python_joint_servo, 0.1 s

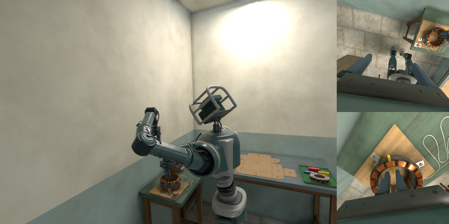R joints 61 36 -72 88 -113 89 -98, 496 -183 104, 1 0 -100, -54 -84 0, 16. L joints 127 50 -89 110 -56 108 -114, 351 201 466, 0 0 -100, 0 -100 0, 110. Torso joints 468. Base. Camera -259 1061 791, 50 -86 -11, -87 -49 -5
right.servo_j([1.067, 0.627, -1.254, 1.540, -1.978, 1.561, -1.716])
right.gripper.move(0.016)
left.servo_j([2.213, 0.869, -1.554, 1.927, -0.985, 1.882, -1.984])
left.gripper.move(0.110)
torso.move(0.468)
base.move(0.000, 0.000, 0.000)

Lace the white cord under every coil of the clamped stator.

right.servo_j([1.108, 0.612, -1.242, 1.429, -1.954, 1.560, -1.810])
right.gripper.move(0.017)
left.servo_j([2.212, 0.868, -1.555, 1.926, -0.986, 1.882, -1.985])
